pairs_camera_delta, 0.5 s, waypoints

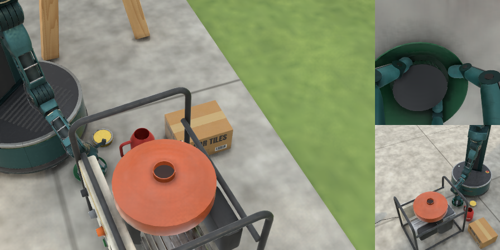R -406 208 2071, 22 70 68, 16 66 -73, 72, tips 0 -53 152, 24 14 150, -45 26 152. Camera 1736, 1 -65 -76

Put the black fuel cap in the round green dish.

position x=+1 y=+0 z=+0 rotation rx=+0.0 ry=-0.1 rz=+0.1 grip=-11 thumb thumb_x=+0 thumb_y=+0 thumb_z=+0 index index_x=+1 index_y=+1 index_z=+0 middle middle_x=+0 middle_y=+1 middle_z=+0
